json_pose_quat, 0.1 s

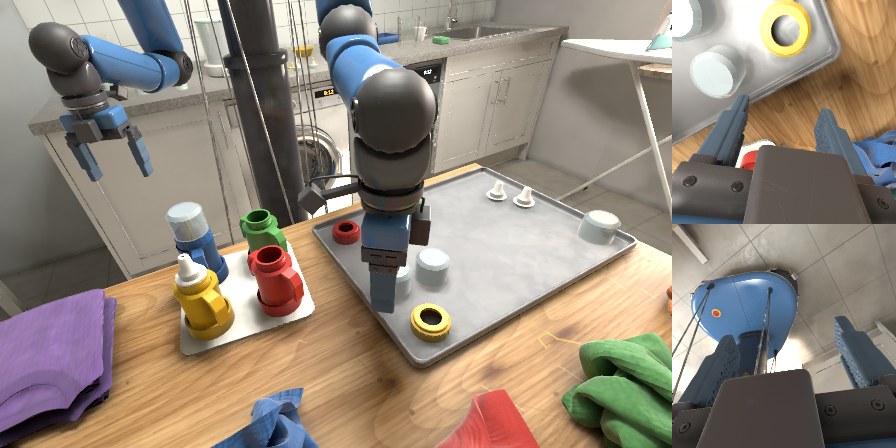R 289 -250 146, 0 0 -100, 0 -100 0, 94. L 620 232 100, -1 -1 -100, 95 -30 0, 66. Base. Camera 928 167 423, -81 1 -58, 7 100 -7
{"right": {"position": [0.289, -0.250, 0.146], "rotation": [0.000, -1.000, 0.000, 0.000], "gripper": 0.094}, "left": {"position": [0.620, 0.232, 0.100], "rotation": [0.002, 0.807, 0.591, -0.005], "gripper": 0.066}, "base": [0.000, 0.000, 0.000]}

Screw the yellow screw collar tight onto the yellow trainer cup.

{"left": {"position": [0.626, 0.276, 0.084], "rotation": [-0.001, 0.766, 0.642, 0.001]}}
